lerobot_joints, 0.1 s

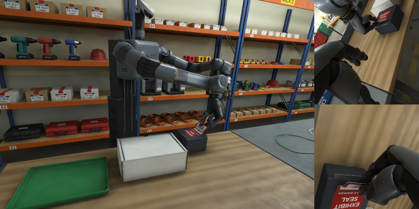R joints 69 39 -77 82 63 -95 30, 588 -182 110, -48 -60 -65, 75 11 -65, 0, tips 16 39 123, 24 50 125, 6 43 69, -13 40 61. L joints 39 55 -33 103 88 -62 -43, 603 142 188, 20 -8 -98, -18 98 -12, 96, tips 17 13 122, 29 -106 123, 6 -107 125, -18 -107 121. Torso joints 739. Base. Camera 794 -958 439, -50 82 -29, 85 53 4
{"right_j1.pos": 68.6, "right_j2.pos": 38.7, "right_j3.pos": -77.3, "right_j4.pos": 81.7, "right_j5.pos": 62.5, "right_j6.pos": -95.2, "right_j7.pos": 29.5, "right_grip.pos": 0, "right_thumb_x.pos": 16.5, "right_thumb_y.pos": 38.8, "right_thumb_z.pos": 123.0, "right_index_x.pos": 23.7, "right_index_y.pos": 49.8, "right_index_z.pos": 124.5, "right_middle_x.pos": 5.6, "right_middle_y.pos": 43.5, "right_middle_z.pos": 69.1, "right_ring_x.pos": -13.2, "right_ring_y.pos": 40.5, "right_ring_z.pos": 61.0, "left_j1.pos": 39.3, "left_j2.pos": 55.0, "left_j3.pos": -33.2, "left_j4.pos": 103.5, "left_j5.pos": 88.0, "left_j6.pos": -62.3, "left_j7.pos": -42.6, "left_grip.pos": 100, "left_thumb_x.pos": 17.3, "left_thumb_y.pos": 13.4, "left_thumb_z.pos": 121.7, "left_index_x.pos": 29.1, "left_index_y.pos": -106.0, "left_index_z.pos": 123.5, "left_middle_x.pos": 5.6, "left_middle_y.pos": -107.1, "left_middle_z.pos": 124.5, "left_ring_x.pos": -18.0, "left_ring_y.pos": -106.8, "left_ring_z.pos": 121.0, "t1.pos": 739.5, "forward.pos": 0.0, "left.pos": 0.0, "turn_left.pos": 0.0}

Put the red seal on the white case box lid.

{"right_j1.pos": 69.1, "right_j2.pos": 41.6, "right_j3.pos": -75.7, "right_j4.pos": 85.5, "right_j5.pos": 63.6, "right_j6.pos": -97.5, "right_j7.pos": 29.7, "right_grip.pos": 0, "right_thumb_x.pos": 17.4, "right_thumb_y.pos": 45.8, "right_thumb_z.pos": 121.0, "right_index_x.pos": 22.7, "right_index_y.pos": 41.7, "right_index_z.pos": 121.5, "right_middle_x.pos": 5.6, "right_middle_y.pos": 43.5, "right_middle_z.pos": 66.9, "right_ring_x.pos": -13.2, "right_ring_y.pos": 41.5, "right_ring_z.pos": 59.8, "left_j1.pos": 39.3, "left_j2.pos": 55.0, "left_j3.pos": -33.2, "left_j4.pos": 103.3, "left_j5.pos": 88.0, "left_j6.pos": -62.3, "left_j7.pos": -42.7, "left_grip.pos": 100, "left_thumb_x.pos": 17.4, "left_thumb_y.pos": 12.8, "left_thumb_z.pos": 121.8, "left_index_x.pos": 28.9, "left_index_y.pos": -106.1, "left_index_z.pos": 123.5, "left_middle_x.pos": 5.6, "left_middle_y.pos": -107.1, "left_middle_z.pos": 124.2, "left_ring_x.pos": -18.2, "left_ring_y.pos": -106.9, "left_ring_z.pos": 120.9, "t1.pos": 739.6, "forward.pos": 0.0, "left.pos": 0.0, "turn_left.pos": 0.0}
